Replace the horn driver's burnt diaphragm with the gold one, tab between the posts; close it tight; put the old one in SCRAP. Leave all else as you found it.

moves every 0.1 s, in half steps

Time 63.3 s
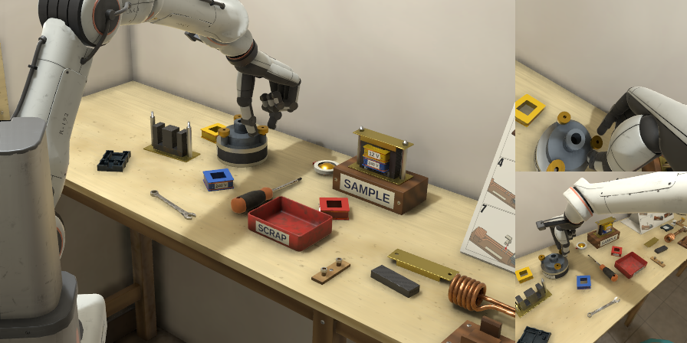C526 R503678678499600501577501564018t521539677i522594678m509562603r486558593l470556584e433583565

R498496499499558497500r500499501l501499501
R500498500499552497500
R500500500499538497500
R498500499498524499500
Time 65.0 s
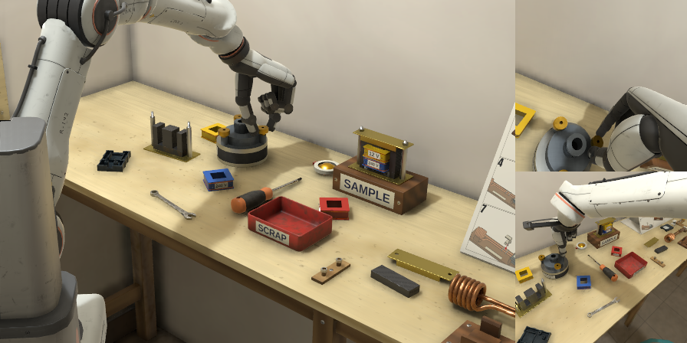C526 R503678678500600499582500557007t522546677i522588678m509562603r486557591l469556582e432584568

R501496498502446501500t500513496m500500495r500500496l501501496
R501496498502450501500m500500495r500500496l501501496
R501496498502454501500m500500495r500501496
R501496498502454501500m500500496r500501496l501501497
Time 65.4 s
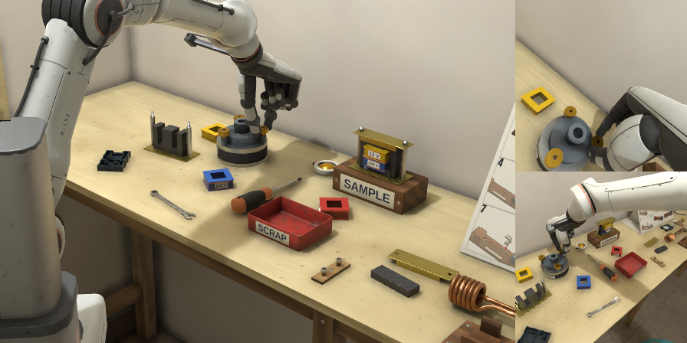C526 R503678678501600498556501583007t522547676i522588678m509562597r486557586l470557578e434583564

R501496498502454501500m500500496r500501496l500501497
R501496498502454501500m500500496r500501496l500501497
R501496498501454503500m500500496r500501496l500501497
R501496498501454503500m500501496l500501497
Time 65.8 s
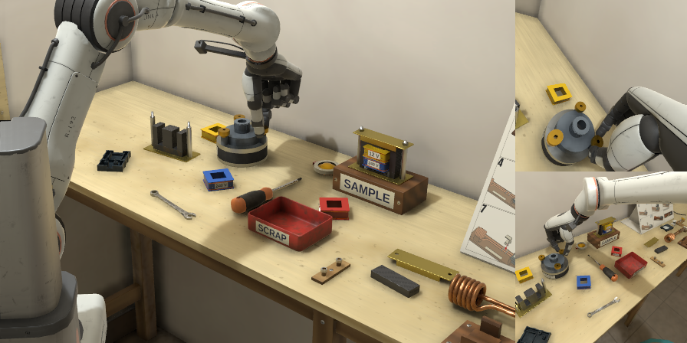C526 R503678678501600499524501597007t522547676i522588678m509562592r486558581l469559574e439585564

R501496498502450501500r499502498l500501498
R501496498502442501500
R501496498501438503500m500501499r499502499
R499496497501440503500
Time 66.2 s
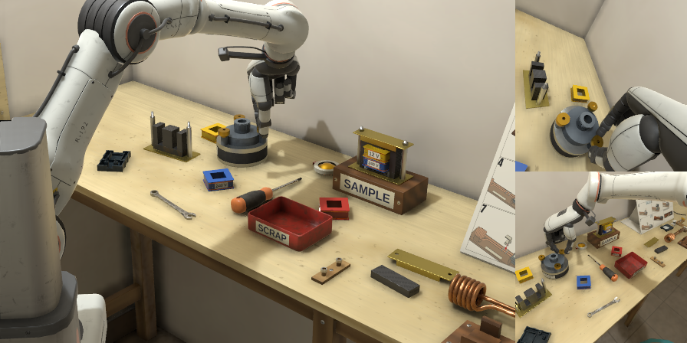C526 R503678678501600499481501598008t522547676i522588678m509563590r485560580l469559572e446591568

R499496497501446503500
R499496497499456502500
R499496497499466502500
R499496497499482502500
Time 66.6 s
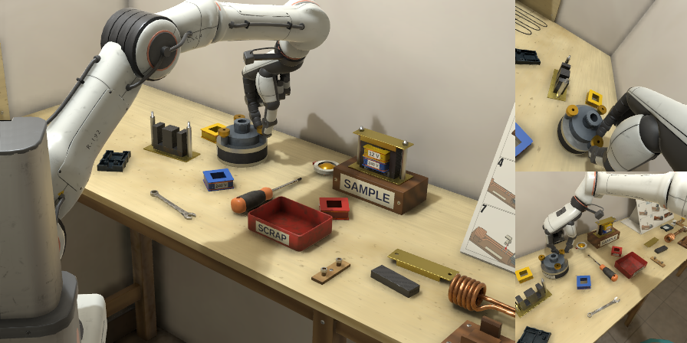C526 R503678678501600500453500588008t522547676i522588678m509564589r485560580l469559572e454599574

hold
hold
R499496497499508502500t500509498i501490498
R498496499499518502500t500504499i500496499
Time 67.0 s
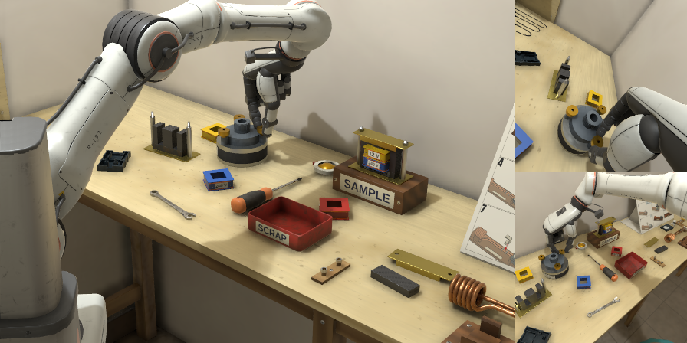C526 R503678678500600500456500590008t521547676i522588678m509564589r485560580l469559572e454600574

R500496500500540500500t500499500i500501500
R501494498501562498500t501499500
R499494497503566499500t501499500i500502500
R496494499503560499500t501498500i500502500
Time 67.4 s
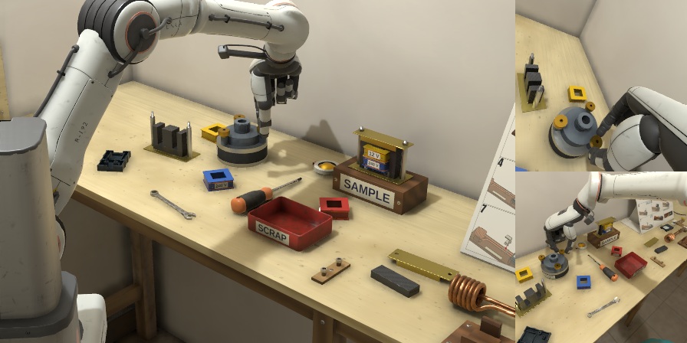C526 R503678678499600500498500600011t522544677i522590678m509564589r485560580l469559572e446591568

R497496497501558498500t501496500i500504500
R499496497501552498500i500503500
R496496499501548498500t500496500i500501500m500500503r500498503l500499502
R496498499499544497500t499498500m500499508r501499505l499499505
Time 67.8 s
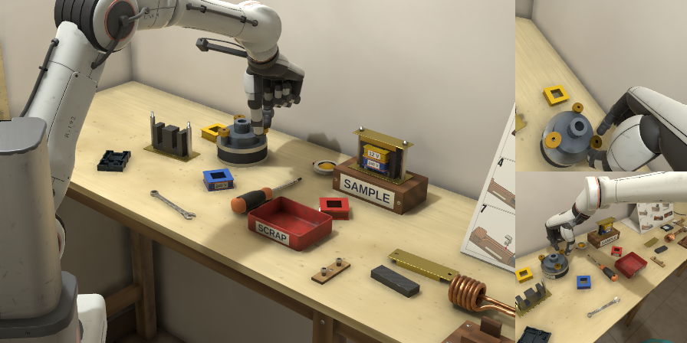C526 R503677678498600500536501593017t522540677i522593678m509563591r486559581l468559573e439585564

R496498499499544497500i499500500m500498506r501499505l500498505
R498496499499544497500m499499510r501498509l501497508
R496498499499544497500t500499500r500498507l501499505
R498498499499544497500m499500507r499499507l501501504
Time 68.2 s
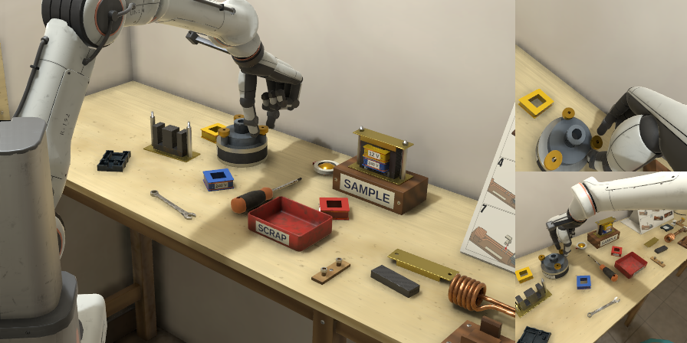C526 R503678678499600500565501576017t521539677i521594678m509561602r486557591l469556582e435583564

R498498499499544497500r499500503l501500502
R498498499499550497500m500500503r500500502
R498498499499556497500m500501502r500500501
R501498498499552497500l500499501
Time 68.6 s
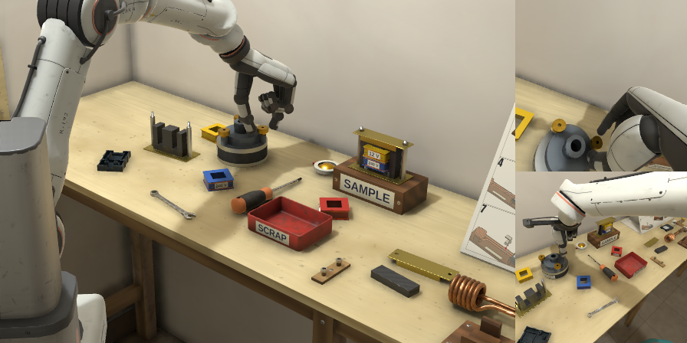C526 R503677678499600501589500546018t522539677i521594678m509561605r486557594l470556583e432584567

R501502498499540497500i501500500
R498502499498524499500m499500501
Rl501500501
hold
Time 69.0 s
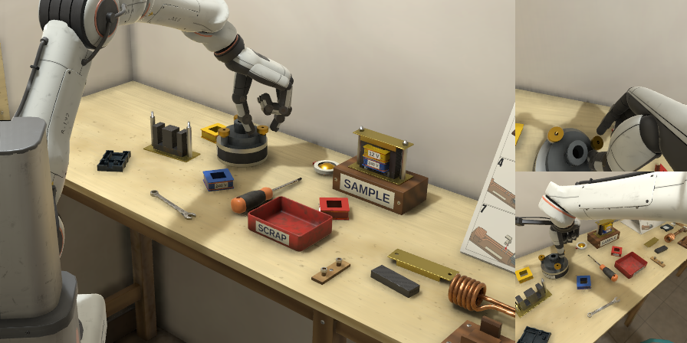C526 R503678678500600500595500532018t522539677i523594678m508562606r486557594l470555585e431586571

hold
Rt500501500
R501498498t500505500i500495500
R501498498500498500500
Rt500505500i500495500
Rt500504500i501495500
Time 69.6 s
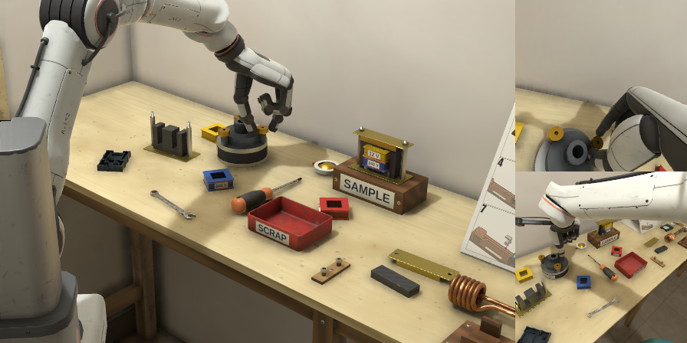C526 R503678678500600500594500533011t522543677i523590678m508561606r486557594l470555585e431587571

R499496496501498498500t500499500i501495500
R499496496501494498500t500499500i501495500m499500500
R499498497500484500500t500504499i500497499
R499498497500470500500t500510498i500492497m500500497r500500497l500500497
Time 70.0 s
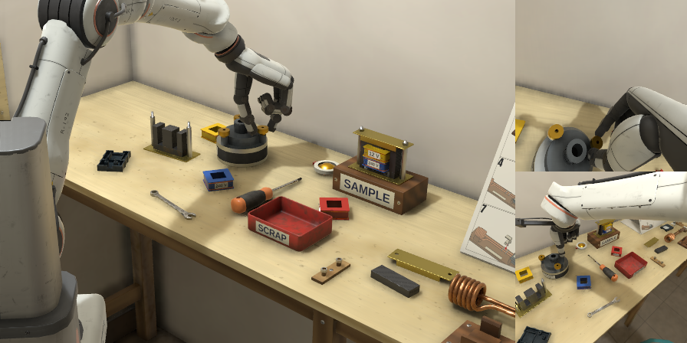C526 R503678678500600500592500539010t522543677i524587679m507561606r486557594l470555585e431586570

R499498497500456500500t501514497i501488496m501500495r500500496l501500496
R499498497500450500500i501488496r500500496
R499496497502448501500m501500495r500500496l501501496
R499496497502450501500m501500496r500500496
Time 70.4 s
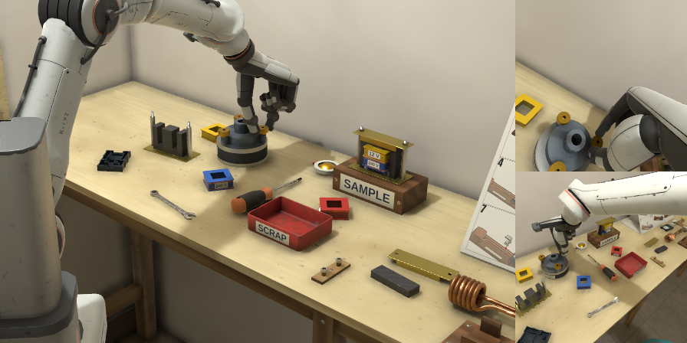C526 R503678678500600499573501569007t522546677i523587678m508562600r486557589l470556580e433584565

R499496497502452501500t500511497m501500496r500500496l501501497
R499496496502454501500i501487496m500500496r500501496l500501497
R501496496502456501500m500500496r500501496l500501497
R501496498501454503500i501488496m500500496r500501496l500501497
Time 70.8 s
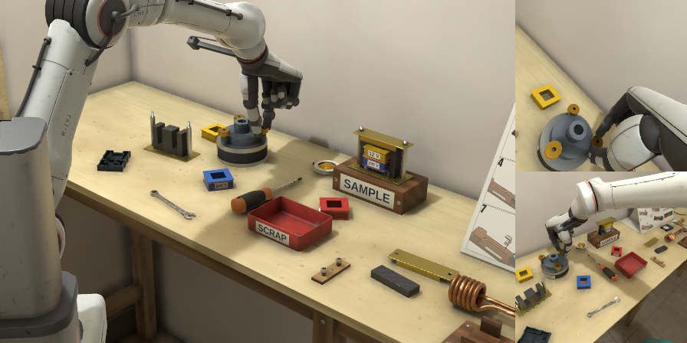C526 R503678678501600499545501589007t522546677i522587678m509562595r486557584l470558576e436584564

R501496498501454503500m500500496r499501496l500501497
R499496496502454501500m500501496
R499496496502450501500
R501496498501442503500m500502498r500502499l500501499
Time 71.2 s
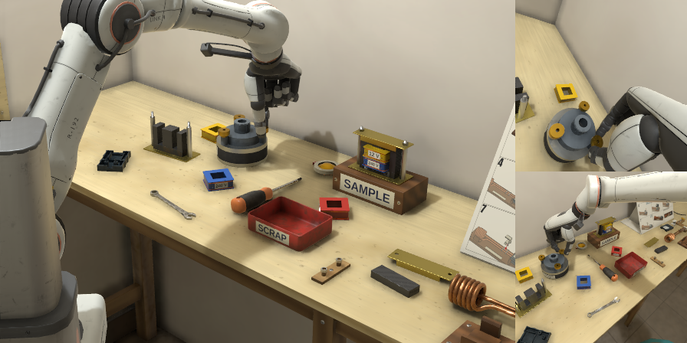C526 R503678678501600499510501599008t522546677i522588678m509563590r486558581l469559573e442587566

R501496498501438503500
R499496497501440503500t499511497i502486496r500502499
R499496496499446502500
R499496497499456502500
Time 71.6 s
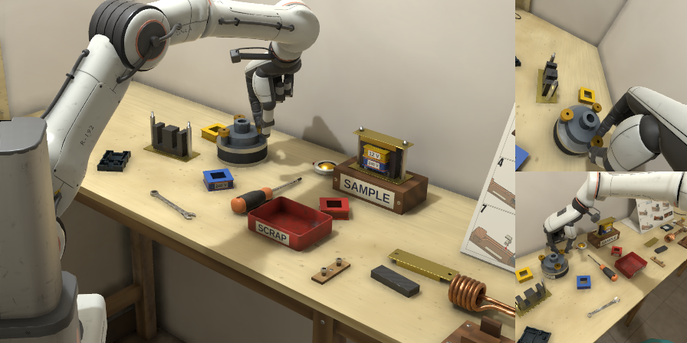C526 R503678678501600500466501594008t521546677i522588678m509564589r486560580l469560572e451596571

R499496497499466502500
R499496496499482502500
hold
hold
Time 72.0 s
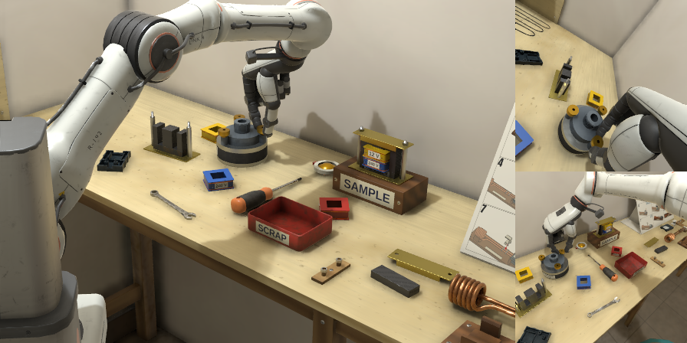C526 R503678678500600500452500588008t521546676i522588678m509564589r486560580l469560572e454600574

R501496498500508500500t500508497i502490497r500501499
R501496498500520500500t500503499i501496499
R499496497500542500500t500499500i500501500r500499500
R499494497500562500500i499501500r500499500
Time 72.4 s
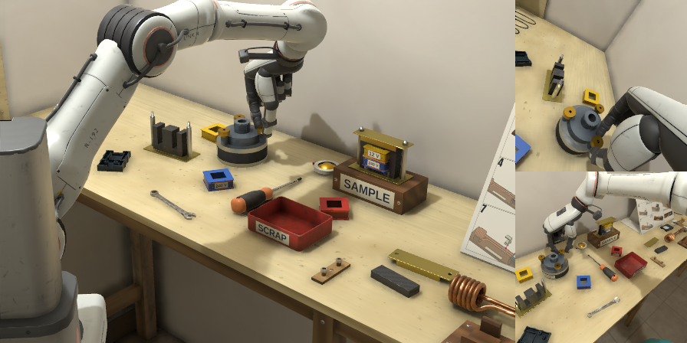C526 R503678678500600499467501594010t520545676i522588678m509564589r486560579l469560572e451596572

R499494497503564499500t500498500i499502500
R499494497503560499500t500498500i499502500
R499496497501558498500t501494500i500505500m500499502r500500502l500499501
R498496499501554498500m500497505r500497504l501498505
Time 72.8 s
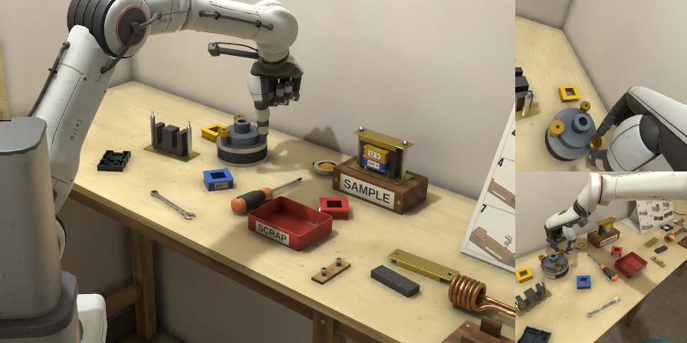C526 R503678677499600499513501599014t520543676i521592678m509564590r486560580l469559572e442587565

R496496499501548498500i500502500m500496508r500498508l500498504
R496496499501546498500m499499509l501498507
R496496499501544498500r500500504
R496496499499544497500m500499505r500500503l500500504
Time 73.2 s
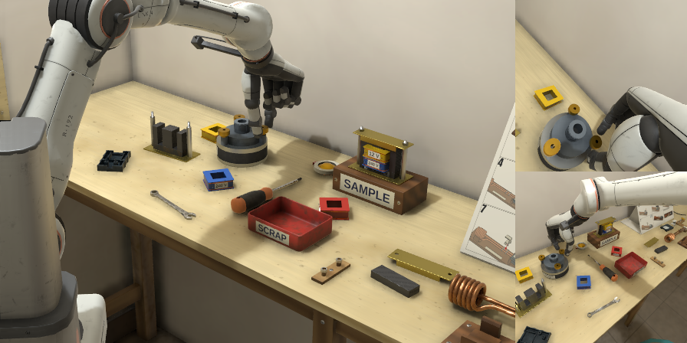C526 R503677677499600500547500588018t521539676i522595678m509561599r486557588l469556580e437584563

R496498499499544497500m500500503r500500503l500500502
R497498501501544498500m500500503r500500503l501500502
R498498499501544498500m500501503r500500503l501500502
R498498499498550499500r500500503l501500502
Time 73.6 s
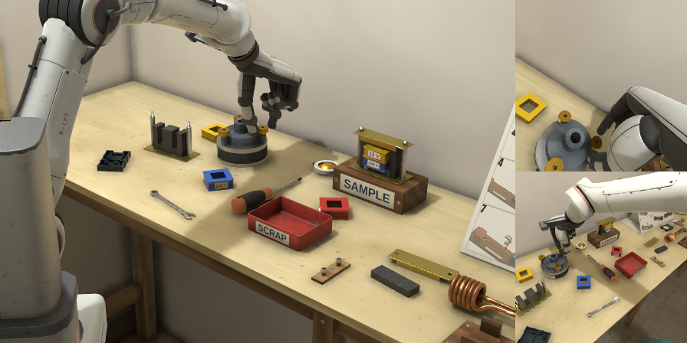C526 R503677678499600501574500568018t521539676i522595678m509561603r486557591l470556583e433583565

R498498499498558499500m500501502l500499502
R498500499499554497500
R498502499499540497500
R498500499499524497500
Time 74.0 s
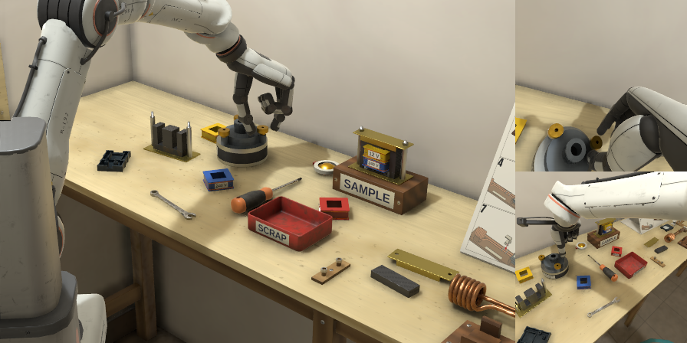C526 R503678678500600501593500536018t521539676i522595678m509561605r486557593l469555584e431586570

hold
Rl501500500
hold
Ri499498500
Rt500505500i500494500
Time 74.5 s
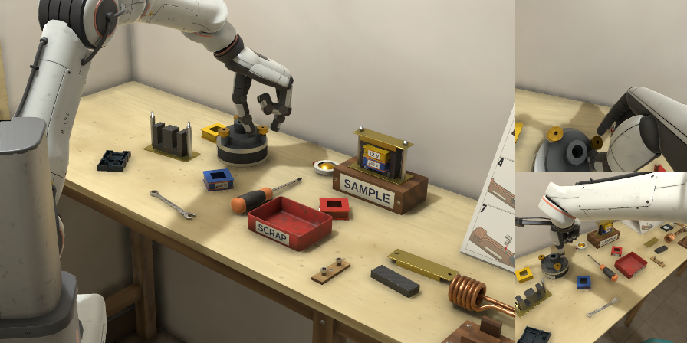C526 R503678678501600500595500532018t521539676i521594678m509561605r486557593l470555585e431586571

Ri500494500
R501498498499498502500i501493499
Rt500504500i501493500
R499498497500498500500t500504500
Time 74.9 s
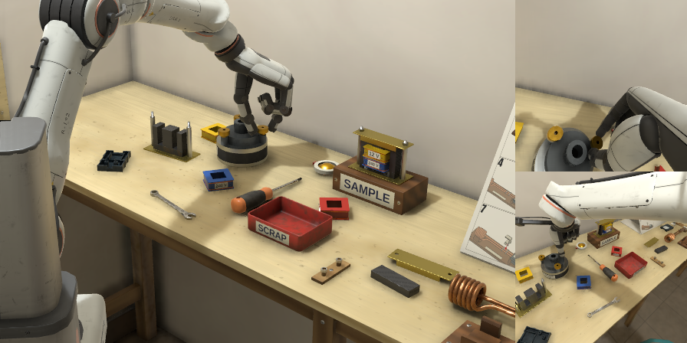C526 R503678678500600499594500533010t521543677i522587678m509562605r486557593l470555585e431586571

Rt500502499i500497499
R499498497500490500500t501507498i501493497m500500497r500500497l500501497
R499498497500474500500t501511496i502488495m500499495r500500496l501500496
R499496497500460500500t501511497m500500495r500500496l501501496
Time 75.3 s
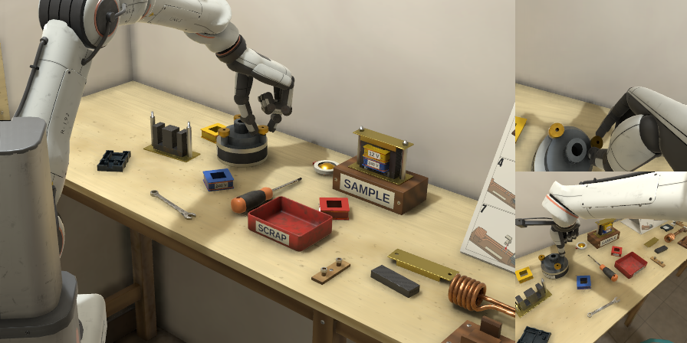C526 R503678678500600499591500542008t522545676i522586678m509562602r486557591l470556582e432585569

R499496497502452501500t501511497i502487496m500500495r499500496l501501496
R499496497502448501500m500500495r499500496
R499496497502448501500r500501496l500501497
R499496497502452501500t500511497m500500496r500501496l500501497
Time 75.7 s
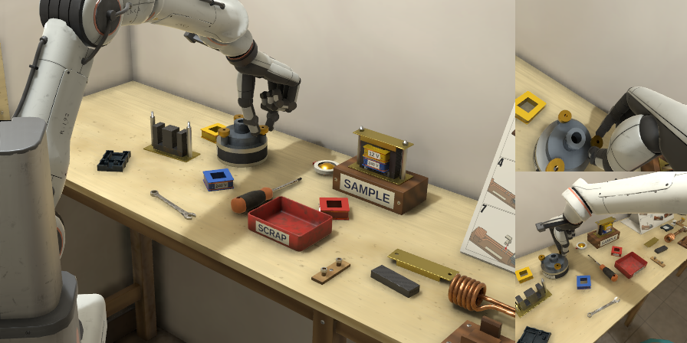C526 R503678678500600498569501573007t522545676i522587678m509562596r486557586l470557578e434584565

R499496496502454501500m500500496r500501496l500501497
R499496496502454501500
R499496497502454501500m500501496r500501497l500501497
R499496497502454501500
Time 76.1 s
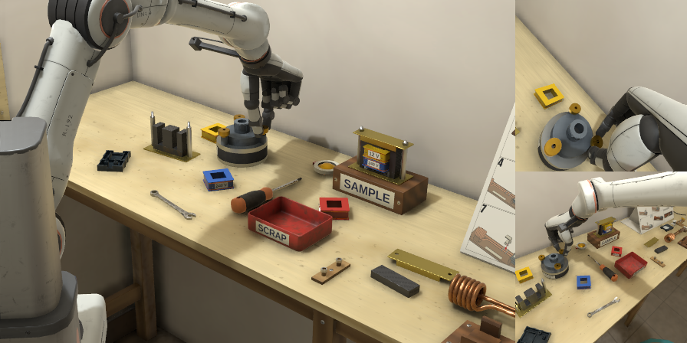C526 R503678678501600499540501592008t522546676i522587678m510562592r486558582l469558574e437584564

R499496496501454503500m500501497r499502498l500501498
R499496497501452503500
R499496497501446503500
R499496496501438503500m500501499r500502499
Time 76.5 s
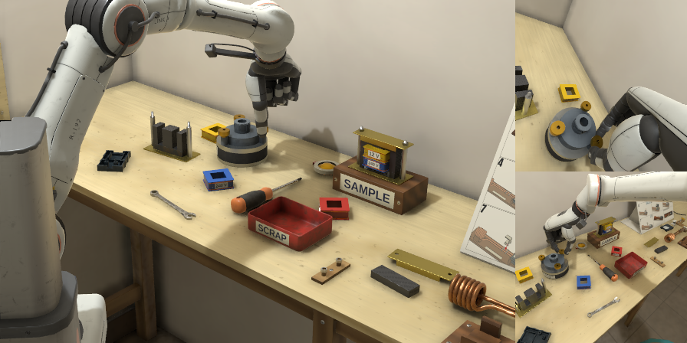C526 R503678678501600499503501600008t522546676i522587678m510563589r486560580l469560573e443588566

R499496496501438503500
R499496496501442503500
R499496497499452502500
R499496497499464502500
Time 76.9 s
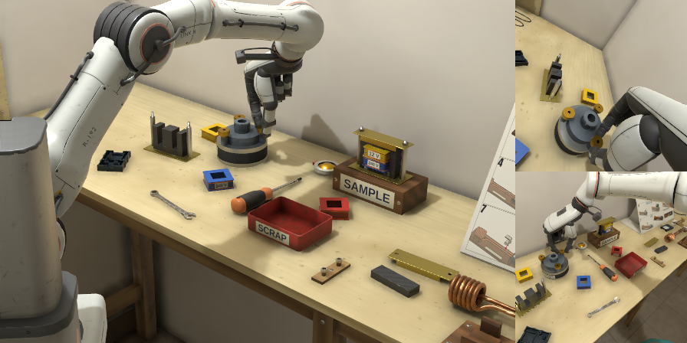C526 R503678678501600500461500592008t522546676i522587678m510564589r486561580l469560572e452597572

R499498496499478502500
R499496496499490502500
hold
hold
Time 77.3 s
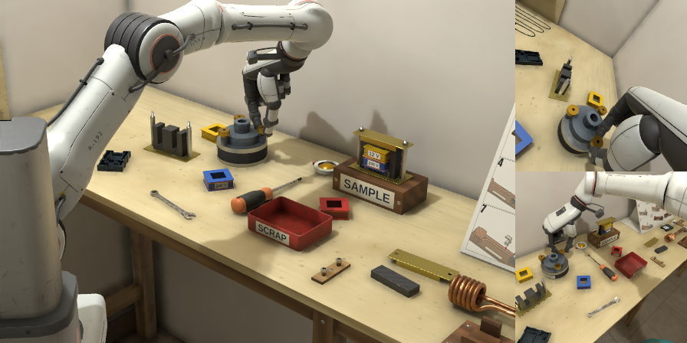C526 R503678678500600500451500587008t521546676i522587678m510564589r486561580l469560572e455601575

R499496497500508500500t500507499i501490498
R499496497500520500500t500502499i500497499
R499496496500542500500t500499500i500501500
R501496498500562500500t501499500i500501500
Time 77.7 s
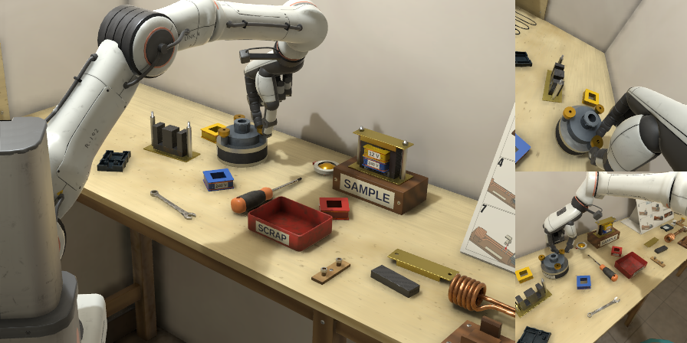C526 R503678678499600500466500594010t521545676i522588678m510564588r486561580l469560572e452596572

R499494497501566498500t501498500i500502500
R499494497501562498500t501497500i500502500
R499494497501558498500t501496500i500503499
R499496497501556498500t500498500
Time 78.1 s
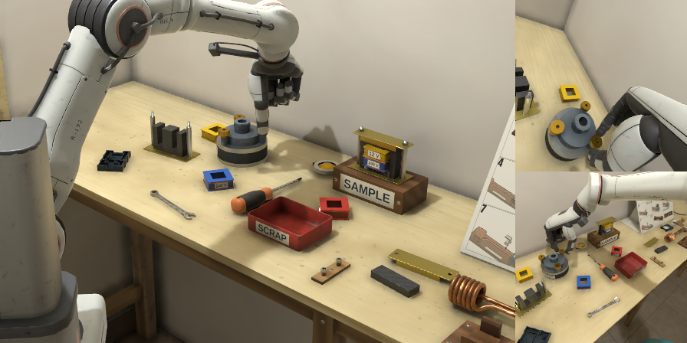C526 R504678677499600499513501599014t522542676i522591678m510564588r486561580l469560572e443587566

R496496499501550498500t500498500i500503500m500498507r500497504l501497504
R496496499501546498500m499499508r500496506l500498504
R496496499501544498500m499499512r500497509l501497508
R498498499501544498500t499499501i499500500r500499507l500499505
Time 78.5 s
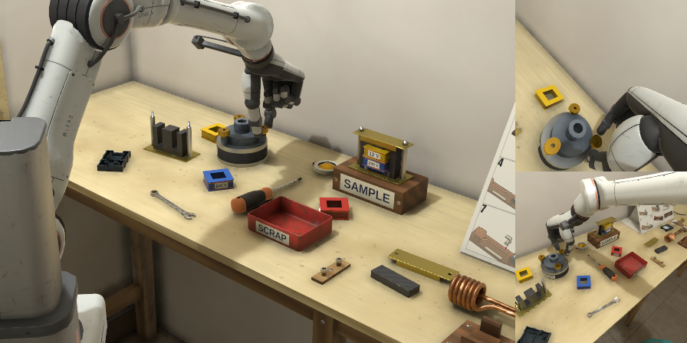C526 R503677677499600500547501588017t522540676i522595678m509562597r486557586l469557577e437584564

R496498501499546497500m500500507r500500506
R496496501499546497500l501500502
R497496501501544498500m500500503r500500503l501500502
R498498499501548498500m500500502l501500502
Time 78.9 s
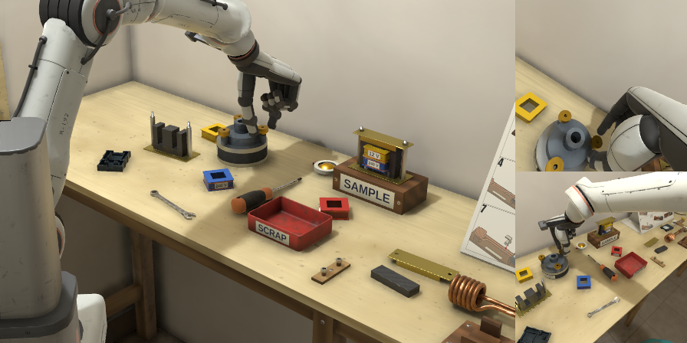C526 R503677678499600500574501568018t521539677i521595678m509562604r486557592l470556582e433583565

R498498499499558497500r500500502l500500503
R497498501499554497500
R497500501499540497500
R498500499499524497500
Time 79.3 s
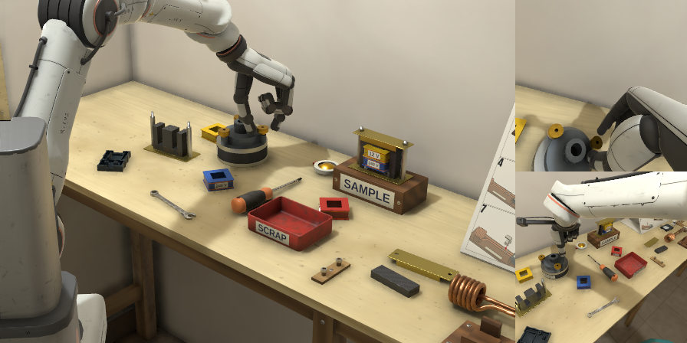C526 R503678678500600500593500536018t521539677i521595678m509562605r486557594l469556585e431586570

hold
hold
Rt500502500i500499500
Rt500506500i500494500
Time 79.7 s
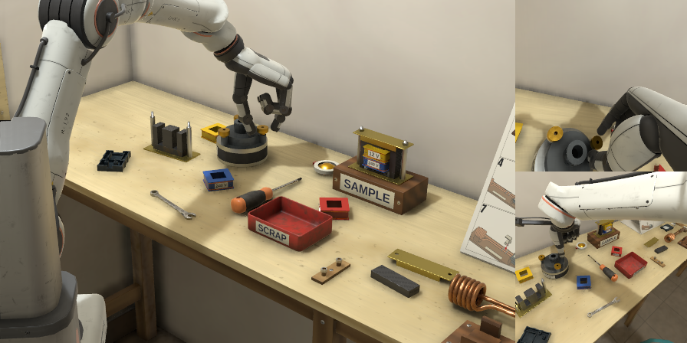C526 R503678678500600500595500532016t521540677i521594678m509562605r486557594l469556585e431586571

hold
R499498497500498500500t500506500i500494500
Rt500500499i501494500
R501498498500498500500i501494500
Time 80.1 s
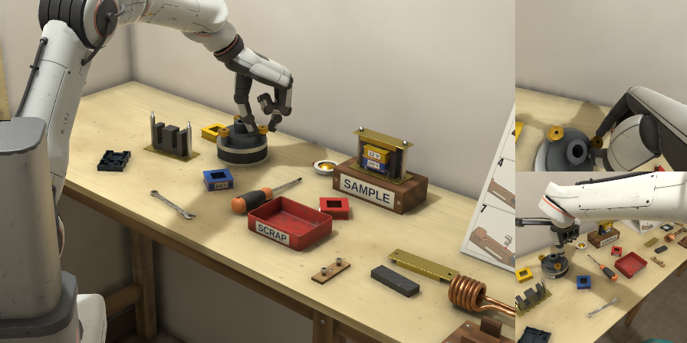C526 R503678678501600500594500533010t521544677i522588679m509562605r486557594l469556585e431586571

R501498498500496500500t501505499i501496499
R499498497502484501500t501511498i501493497m500500497r500500497l501500498
R499498497502468501500t501516497i501489496m500500495r500500496l501501496
R499496497500456500500t501515496i502488496r500500496
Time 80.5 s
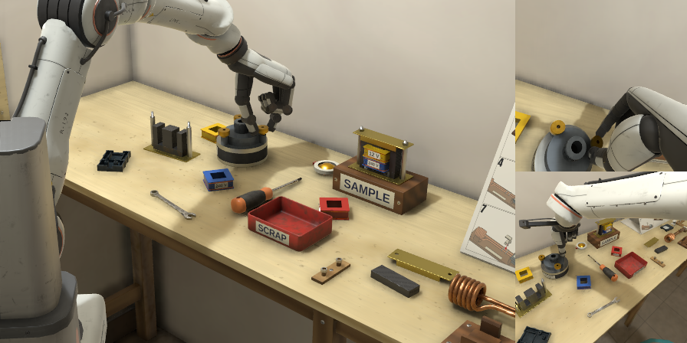C526 R503678678500600499587500549008t522546677i522587678m509562601r486557591l470556582e432585569

R499498497500450500500t501514496m500500495r500500496l501501496
R501496496502448501500m500500496r500500496l501501497
R501496498502450501500m500500496r500500496l501501497
R501496498502452501500t501512497m500500496r500501496l500501497
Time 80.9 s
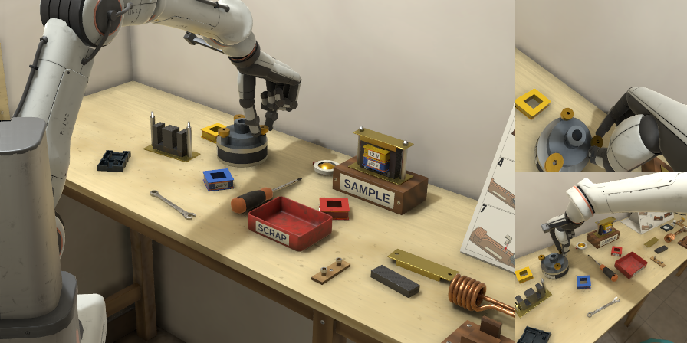C526 R503678678500600499563501578007t522546676i522587678m509562596r486557586l470558578e434583565

R501496498502454501500m500500496r500501496l500500497
R501496498502454501500m500500496r500501496l500501497
R501496498502454501500m500500496r499501496l500501497
R501498498501454503500
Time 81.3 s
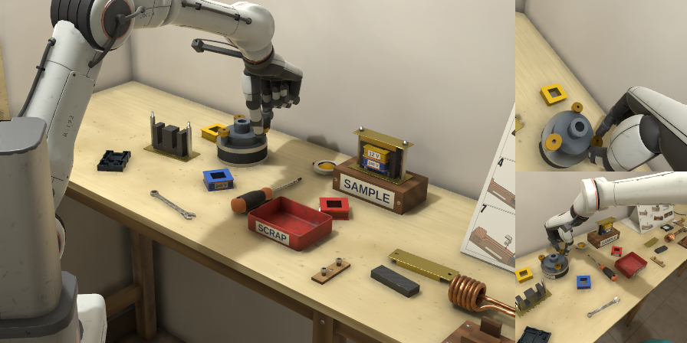C526 R503678678501600499532501595007t522546677i522587678m510562591r486559581l469559574e438584564

R499496497501454503500t500513496m500501497r499502498l500501498
R499496497501450503500
R499496497501442503500
R499496497501436503500t500512497m500501500r500502499
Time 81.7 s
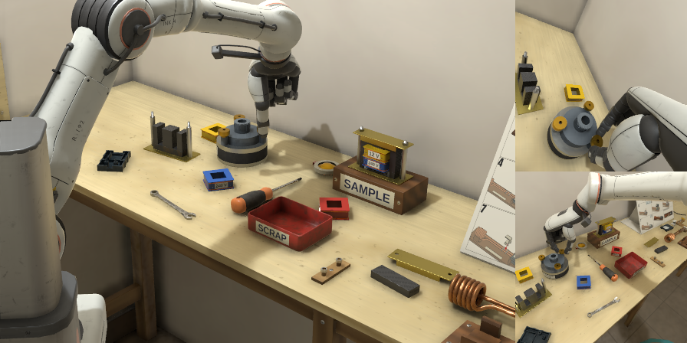C526 R503678678501600499492501600008t522547676i522588678m510563589r486560580l469560572e444589567

R499496497501438503500
R499496497501446503500
R499498497499456502500
R499498497499468502500
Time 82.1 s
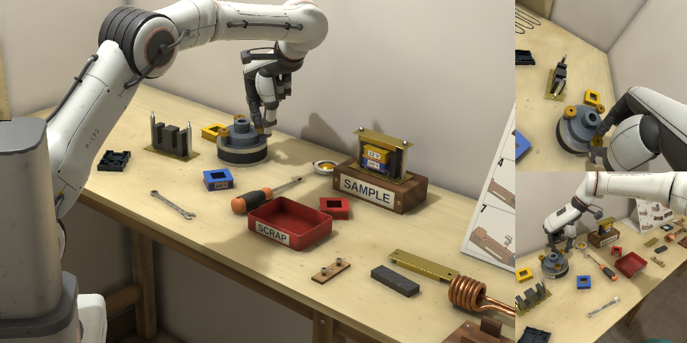C526 R503678678501600500456500590008t522547677i522588678m510564589r486561579l469560572e453598573

R499496497499484502500
hold
R497498497
hold
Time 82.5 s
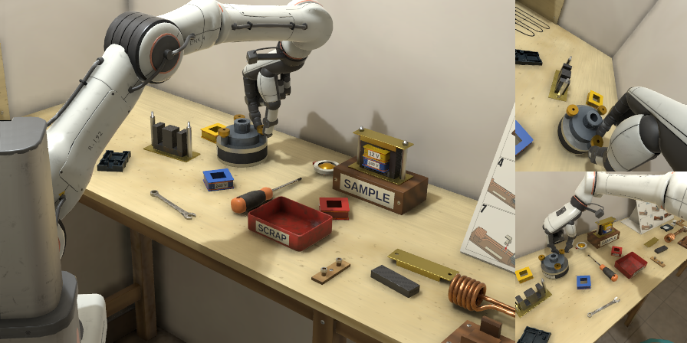C526 R503678678500600500452500588008t522547677i522588678m510564589r486561579l469560572e455601575

Rt500509497i501490497
R499496497500508500500t500503499i500496499
R499496497500518500500t500499500i500501500
R499496497500540500500t501499500i500501500
